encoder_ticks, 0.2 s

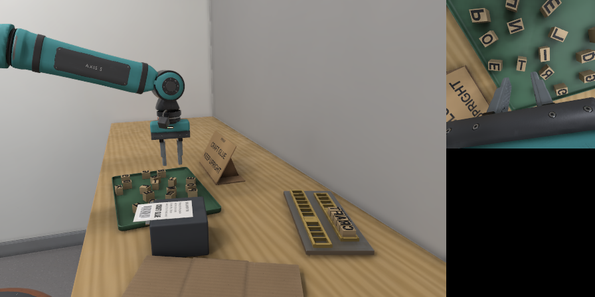R joints 4 0 106 0 74 -79, 645 -42 900, 0 -1 -100, -97 25 0, 35. Base. Camera 376 -931 1191, 43 86 -27, 89 -45 -2
2093,2046,3258,2044,2886,1147,35,0,0,2048

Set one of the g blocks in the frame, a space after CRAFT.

2027,2006,3316,2049,2868,1188,35,0,0,2048
